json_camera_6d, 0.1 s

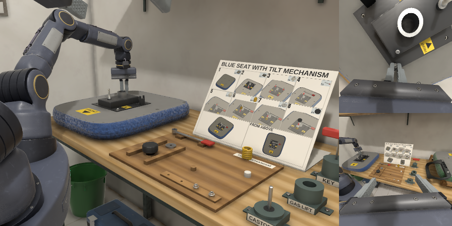R -61 -127 355, 43 17 89, 89 8 -45, 110. L -207 -88 1406, 0 96 27, -98 5 -18, 7. Base. Camera 391, 0 -96 -28
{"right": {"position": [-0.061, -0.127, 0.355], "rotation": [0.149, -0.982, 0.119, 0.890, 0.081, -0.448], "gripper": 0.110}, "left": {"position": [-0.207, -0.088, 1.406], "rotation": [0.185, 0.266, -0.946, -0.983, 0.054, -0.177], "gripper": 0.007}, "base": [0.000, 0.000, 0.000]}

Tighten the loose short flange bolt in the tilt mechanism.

{"right": {"position": [-0.061, -0.127, 0.354], "rotation": [0.148, -0.982, 0.118, 0.890, 0.080, -0.448], "gripper": 0.110}, "left": {"position": [-0.207, -0.088, 1.407], "rotation": [0.082, 0.277, -0.957, -0.997, 0.026, -0.077], "gripper": 0.022}, "base": [0.000, 0.000, 0.000]}
